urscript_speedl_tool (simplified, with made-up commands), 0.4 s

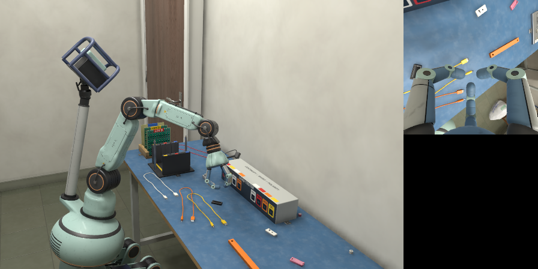R 105 725 1376, 27 87 -41, -48 -25 -84, 24, tips 0 -20 132, 17 10 133, -17 10 133. Base. Camera 1669, 1 34 94, 100 -2 0

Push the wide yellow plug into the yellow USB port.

speedl(in_tool([-0.108, -0.007, 0.172, -0.18, -0.05, 0.31]), a=5)
rq_move(212)
set_thumb([0.000, 0.000, 0.000])
set_index([0.000, 0.000, 0.000])
set_middle([0.000, 0.000, 0.000])
set_base([0.000, 0.000, 0.000])
